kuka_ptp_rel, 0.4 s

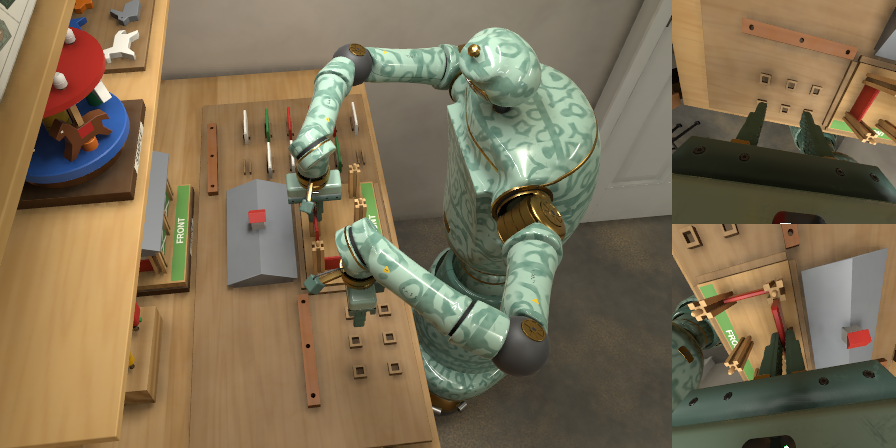R joints 117 -5 -93 68 -110 112 -54, 499 79 172, 0 0 -100, 100 0 0, 7. L joints 136 66 -107 111 150 -123 86, 442 338 205, 1 0 -100, -1 -100 0, 46. Torso joints 260. Base. Camera 540 874 1193, -7 -60 -80, -99 11 0

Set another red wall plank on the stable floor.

R: PTP_REL {A1 -0.68, A2 0.29, A3 -0.14, A4 0.75, A5 -0.26, A6 -0.66, A7 0.72}
R: GRIP(0.0)
